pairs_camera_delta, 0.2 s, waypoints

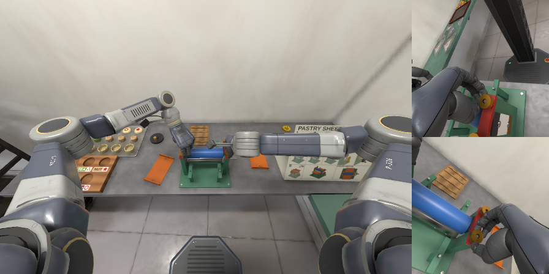R 103 72 615, 0 66 75, 1 -75 66, 16, tips 15 31 123, 24 65 126, 5 60 124, -10 43 56, -22 42 51. L -100 72 616, 1 67 75, -62 -58 53, 0, tips 3 -48 117, 24 -61 125, 7 -55 123, -10 -43 56, -22 -42 51. Base. Head 0 48. Camera 1526, 0 -66 -75

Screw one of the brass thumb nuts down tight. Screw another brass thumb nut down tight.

R: position x=-3 y=+1 z=-1 rotation rx=-0.1 ry=+0.4 rz=+0.4 grip=-16 thumb thumb_x=+11 thumb_y=+32 thumb_z=-15 index index_x=-4 index_y=-22 index_z=-9 middle middle_x=+0 middle_y=-11 middle_z=-5 ring ring_x=-1 ring_y=+0 ring_z=+0 little little_x=+0 little_y=+0 little_z=+0 | L: position x=-7 y=+0 z=+0 rotation rx=+0.1 ry=-0.3 rz=+0.3 thumb thumb_x=+15 thumb_y=-16 thumb_z=-7 index index_x=-4 index_y=+18 index_z=-7 middle middle_x=-1 middle_y=+12 middle_z=-6 ring ring_x=+0 ring_y=+1 ring_z=+0 little little_x=+1 little_y=+0 little_z=+0 | base forward=+0 left=+0 turn_left=+0.0
